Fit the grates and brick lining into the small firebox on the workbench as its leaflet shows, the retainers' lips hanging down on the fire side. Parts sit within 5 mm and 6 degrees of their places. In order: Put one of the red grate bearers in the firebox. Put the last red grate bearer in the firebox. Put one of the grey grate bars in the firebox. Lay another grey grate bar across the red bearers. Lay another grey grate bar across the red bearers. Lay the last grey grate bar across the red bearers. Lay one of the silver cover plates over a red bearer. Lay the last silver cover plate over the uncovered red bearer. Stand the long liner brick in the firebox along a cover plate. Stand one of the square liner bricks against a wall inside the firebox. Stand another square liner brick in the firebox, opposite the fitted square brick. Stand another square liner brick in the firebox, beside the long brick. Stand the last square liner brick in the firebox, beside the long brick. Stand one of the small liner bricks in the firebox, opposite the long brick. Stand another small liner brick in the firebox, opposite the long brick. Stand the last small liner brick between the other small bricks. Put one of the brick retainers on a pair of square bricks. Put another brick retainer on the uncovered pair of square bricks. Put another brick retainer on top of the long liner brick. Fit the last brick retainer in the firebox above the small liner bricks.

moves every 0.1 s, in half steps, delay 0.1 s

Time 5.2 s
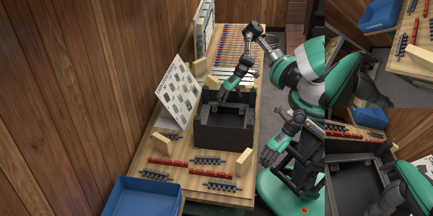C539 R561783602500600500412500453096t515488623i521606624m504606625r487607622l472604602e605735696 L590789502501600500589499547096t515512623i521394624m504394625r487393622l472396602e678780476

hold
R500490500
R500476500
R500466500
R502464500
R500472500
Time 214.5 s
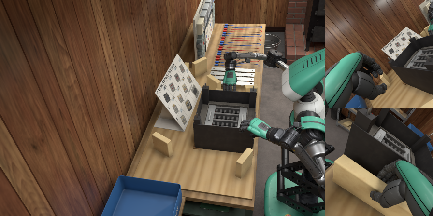C539 R573809648509599491477493403025t517529624i520570625m503569625r488567621l472567609e643792707 L566762516462582544553558438022t515472624i520434625m504434625r487434622l473432609e643802459

hold
hold
R502480499
R502470499
R504462499
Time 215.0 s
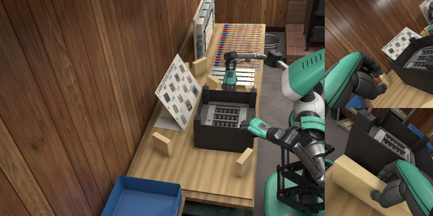C539 R573808648509599491477493403025t518529624i520570625m503569625r488567621l472567609e643792707 L566762516462582544553558438022t515472624i520434625m504434625r487434622l473432609e643802459

R504456499
R501448498
R501442498e490474492
R501436498
R502428499
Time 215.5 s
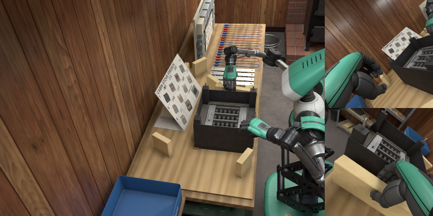C539 R573798648509599491477493403025t518529624i520570625m503569625r488567621l472567609e641788706 L566762516462582544553558438022t515472624i520434625m504434625r487434622l473432609e643802459

R504420499
R504416499
R501410498500502500500
R501404496500506500500e480458478
R498398494500510500500e480444470
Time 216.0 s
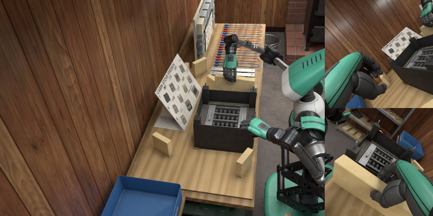C539 R573779648509599491476493403025t518529624i520570625m503569625r488567621l472567609e636781702 L566762516462582544553558438022t515472624i520434625m504434625r487434622l473432609e643802459

R496396493500512500500e481440466
R491400488500516500500
R483398484500520500500
R477406477500526500500
R472414470500530500500
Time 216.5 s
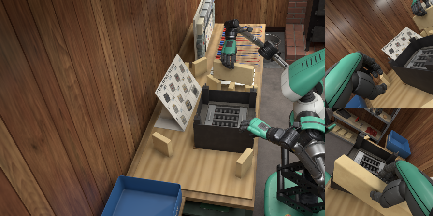C539 R570755646508599490462494408025t518529624i520570625m503569625r488567621l472567609e630768693 L566762516462582544553558438022t515472624i520434625m504434625r487434622l473432609e643802459

R461428462501534502500
R454444458501538502500e489450449
R451462455500542500500
R451474455500544500500
R449486455498544501500
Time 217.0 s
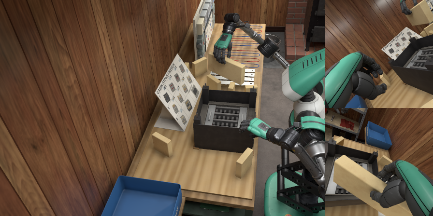C539 R558742635505599488434494425025t518529624i520570625m503569625r488567621l472567609e626755681 L566762516462582544553558438022t515472624i520434625m504434625r487434622l473432609e643802459

R447492454499544502500
R449496453501544502500
R451496453501544502500
R451494455499544502500
R451494455499544502500e493480448
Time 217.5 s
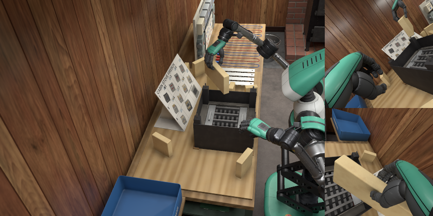C539 R543743623500599486410494457025t518529624i520570625m503569625r488567621l472567609e623751671 L566762516462582544553557438022t515472624i520434625m504434625r487434622l473432609e643802459

R454496456500544500500e493480442
R454498458500540500500e490486437
R459498461501536502500e488492437
R462500466501534502500e489498435 Le494506502
R468500471501532502500e492500436
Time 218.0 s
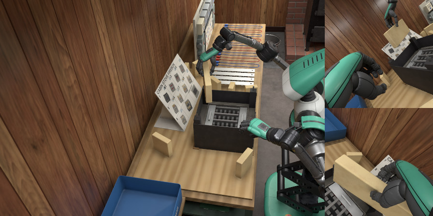C539 R530745611496599486401495492025t518529624i520570625m503569625r488567621l472567609e619747656 L566762516463582544553557438022t515472624i520434625m504434625r487434622l473432609e644801459

R473500474501528502500e491504440
R480504478501522502500e494508452
R485508481498518501500e495510466
R491512490500512500500e499508490
R499512496501506502500e505504511
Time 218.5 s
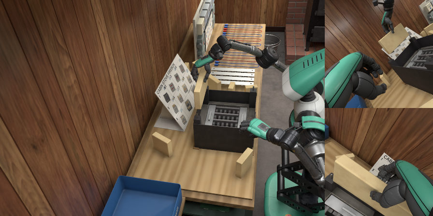C539 R522751605493599487401494514025t518529624i520570625m503569625r488567621l472567609e615748643 L565762516462582544553558438022t515472624i520434625m504434625r487434622l473432609e643802459

R507512502e507504521
R507506502e506504515
R506492500e506498507
Re504498499
hold
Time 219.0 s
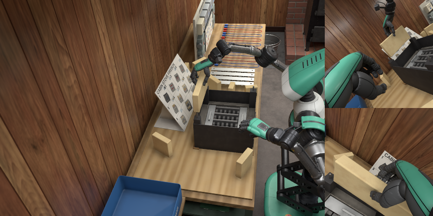C539 R522755605492599487401494515025t518529624i520570625m503569625r488567621l472567609e615749647 L565762516463582544553558438022t515472624i520434625m504434625r487434622l473432609e643802459

hold
hold
hold
R507486502
R509484502
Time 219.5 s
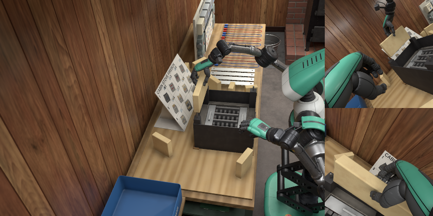C539 R522755605492599487401494515025t518529624i520570625m503569625r488567621l472567609e615749647 L566762516463582544553558438022t515472624i520434625m504434625r487434622l473432609e643802459

hold
hold
R507488502
hold
R507490502499498502500
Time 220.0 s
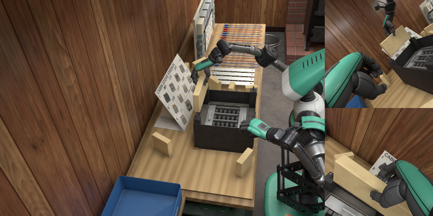C539 R522754605492599487401494515025t518529624i520570625m503569625r488567621l472567609e615749647 L566762516463582544553558438022t515472624i520434625m504434625r487434622l473432609e643802459

R511496503495496503500
R514500505491496504500
R512500507491498504500
R510500506495498503500
R509504502
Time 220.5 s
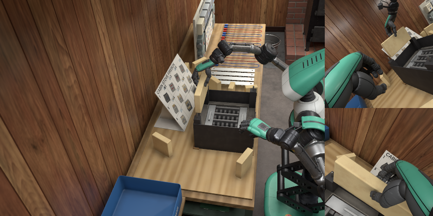C539 R523757606490598482401492513025t518529624i520570625m503569625r488567621l472567609e616749655 L566762516463582544553558438022t515472624i520434625m504434625r487434622l473432609e643802459

R508504500
R507498504e508500508
R505492505502500499500e505498497 Le504498499
R504490499506500498500e502496485
R504494493508500498500e499494482
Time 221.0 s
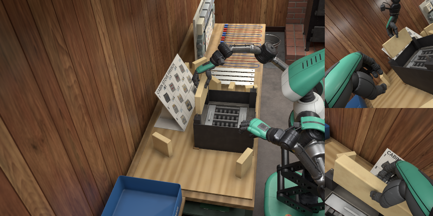C539 R524760607490598483401492512025t518529624i520570625m503569625r488567621l472567609e617750658 L565762516462582544553557438022t515472624i520434625m504434625r487434622l473432609e643802459

R506498490506500500500e499498488
R505498495504500501500e500500494
Re501500496
hold
hold
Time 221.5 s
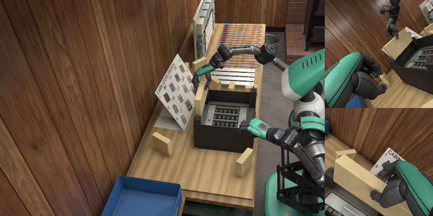C539 R523762606491599487401492511025t518529624i520570625m503569625r488567621l472567609e616750656 L565762516463582544553558438022t515472624i520434625m504434625r487434622l473432609e643802459

hold
hold
hold
R506502500
R506518498
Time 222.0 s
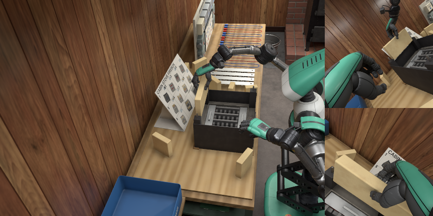C539 R523762606491599487401492511025t518529624i520570625m503569625r488567621l472567609e616750656 L566762516463582544553558438022t515472624i520434625m504434625r487434622l473432609e643802459

R504538499
R504548501e501512527
R502554501e501512527
R502548501e499512521
R502536501e498510515
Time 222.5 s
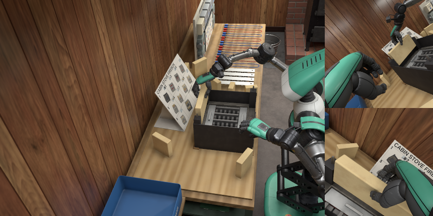C539 R523777605491599487401493511025t518529624i520570625m503569625r488567621l472567609e616753662 L565762516462582544553558438022t515472624i520434625m504434625r487434622l473432609e643802459

R504526501500500500500e499508511
R504514501e500504506
R504508501e501502504
R504504501e501502504
R506500498e501500502
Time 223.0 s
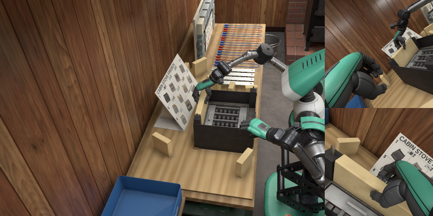C539 R523786606491599487401493512025t518529624i520570625m503569625r488567621l472567609e615756665 L566762516463582544553558438022t515472624i520434625m504434625r487434622l473432609e643802459

R506498498e501502504
R506498500e501502504
R504492501e502498501
Re502498499
hold
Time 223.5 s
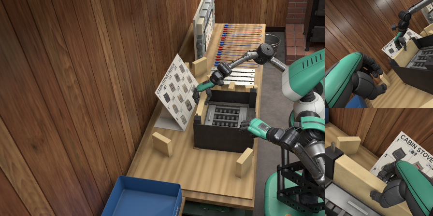C539 R523787606491599487401492511025t518529624i520570625m503569625r488567621l472567609e615756666 L566762516462582544553558438022t515472624i520434625m504434625r487434622l473432609e643802459

hold
R502498499t500521493i500490498m501494498r500498500
R502492499t499500500i500499500m500499500r500499500
R504478499t500499500i500501500m500501500r500501500l500501500
R502458501t500499500i500502500m500502500r500502500l500502500
R504438501t500499500i500502500m500502500r500503500l500503500
R504424509500498500500t500497500i500504500m500504500r500504500l500505500e507478480
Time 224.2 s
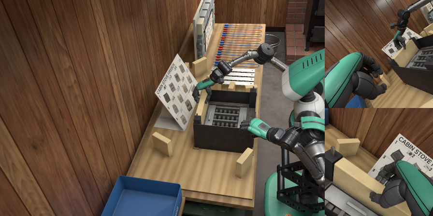C539 R523783606491599487401492512029t518527624i519572625m503570625r488568621l472567609e615756665 L566762516462582544553558438022t515472624i520434625m504434625r487434622l473432609e643802459

R511424534501492498500t499489500i501509500m500509500r500509500l500510500
R518434563501486498500t498489500m500507500l500509500
R525458589499480498500t498492500i501504500m501503500l500507500
R529482602499478498500i501499500m501500500l500504500e529516573
R530502606501478496500i500497500e534522574
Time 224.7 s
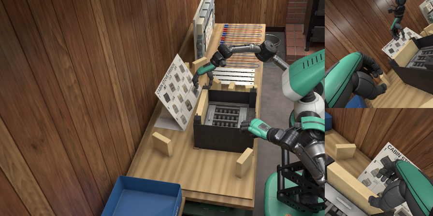C539 R527766617493599487400493502048t516516625i520581625m504578625r488578621l473578609e619753669 L566762516462582544553558438022t515472624i520434625m504434625r487434622l473432609e643802459

R529510604501478496500t499500500e533528570
R529516602501476498500i500499500e532534566
R530522602501476498500e532534560
R531524604501478496500e530534552
R529522604501478496500e528532544
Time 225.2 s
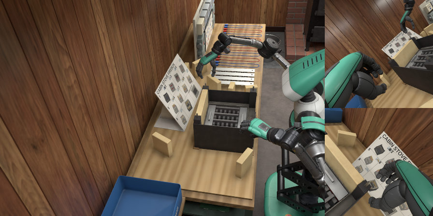C539 R535770647499599487402496479048t515515625i521578625m504578625r488578621l473581609e630763690 L566762516462582544553558438022t515472624i520434625m504434625r487434622l473432609e643802459

R529522602501478498500e527530539
R530526600501478498500e523532533
R530528600501478498500e520530528
R528534598501478496500e514526521
R527540594501478498500e513524519
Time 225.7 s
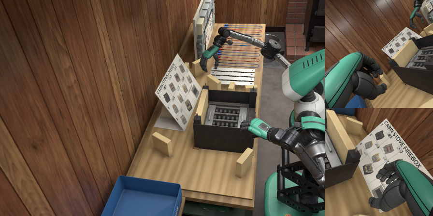C539 R542776672503599487408498462048t515515625i521578625m504578625r488578621l473581609e635770698 L566762516462582544553558438022t515472624i520434625m504434625r487434622l473432609e643802459

R527550588501480498500e515528519
R521562567501486498500e513528519
R512570540501490498500
R505564517
R501548504
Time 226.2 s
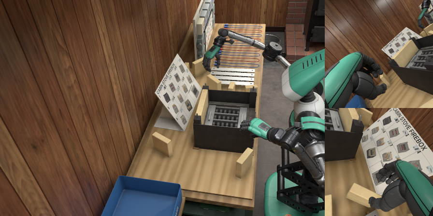C539 R548791691507599489415500448048t515515625i521578625m504578625r488578621l473581609e639777703 L566762516462582544553558438022t515472624i520434625m504434625r487434622l473432609e643802459

R502524499
hold
R500498500
hold
hold
hold
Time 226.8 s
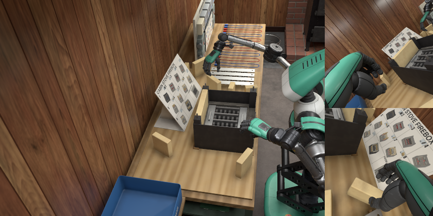C539 R548797692507599489415500447048t515515625i521578625m504578625r488578621l473581609e641780704 L566762516462582544553558438022t515472624i520434625m504434625r487434622l473432609e643802459

R498500501
R496502499
hold
hold
hold
R499522498501498502500t500504500i500497500m500497500r500497500l500495500
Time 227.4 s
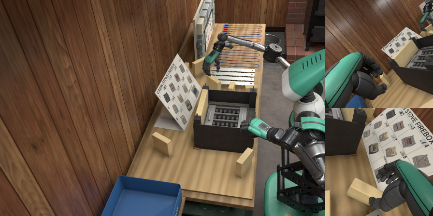C539 R547797692507599489415500447048t515515625i521578625m504578625r488578621l473581609e640780704 L566762516462582544553558438022t515472624i520434625m504434625r487434622l473432609e643802459

R499546496501496502500t500505500i500495500m500495500r500495500l500493500
R499556498t500505500m500495500l500493500
R499550498t500505500i500496500m500495500r500495500l500494500
R502538499t500504500i500496500m500495500r500495500l500494500
R502524499t500505500i500496500m500495500r500495500l500495500
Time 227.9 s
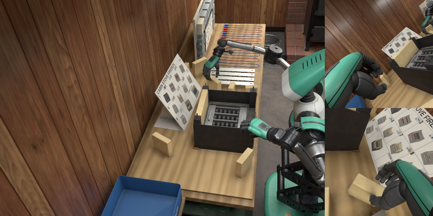C539 R547808691507599489416500446037t515521625i521573625m504572625r488573621l473573609e642785706 L566762516462582544553558438022t515472624i520434625m504434625r487434622l473432609e643802459

Rt500505500i500496500m500495500r500495500l500495500
R500502500t500501500i500496500m500495500r500495500l500495500
Ri500496501m499500500r500498500
R500502500502500499500t500500499i500496500r500501500l500501500
Ri500495500m500501500
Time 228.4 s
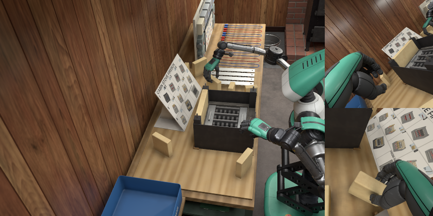C539 R547811691506599489416500446030t515522625i521567626m504567626r488567622l472565609e643786707 L566762516462582544553558438022t515472624i520434625m504434625r487434622l473432609e643802459

R502500499500500500500t501513497i500495498m501496499r500498500l500500501
Rt502524494i500489497m501492498r500497499l500499500
Rt503532490i499484495m500490497r500496499
Ri499484495r500496499l500498499
Rt502529490l500498500
hold
Rt503529490
